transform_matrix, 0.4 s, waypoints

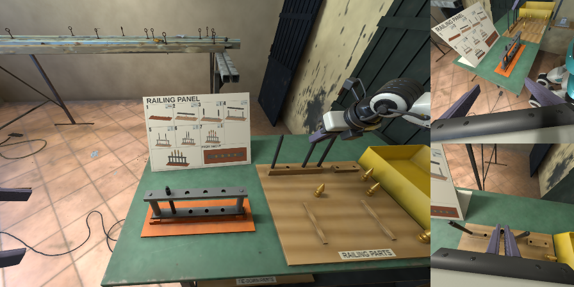R 614 -354 176, 57 3 -82, 4 -100 0, 11. L 303 351 231, 42 -56 -71, -80 -61 0, 128. Base. Camera 156 -1 525, 78 -1 -63, -1 -100 0
right matrix: 0.822 0.042 0.568 0.614 0.033 -0.999 0.027 -0.354 0.568 -0.003 -0.823 0.176; gripper: 0.011
left matrix: 0.431 -0.796 0.425 0.303 -0.565 -0.605 -0.560 0.351 0.703 0.001 -0.711 0.231; gripper: 0.128
base: 0.000 0.000 0.000

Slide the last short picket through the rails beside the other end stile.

right matrix: 0.814 0.108 0.571 0.594 0.086 -0.994 0.064 -0.316 0.575 -0.003 -0.818 0.223; gripper: 0.000
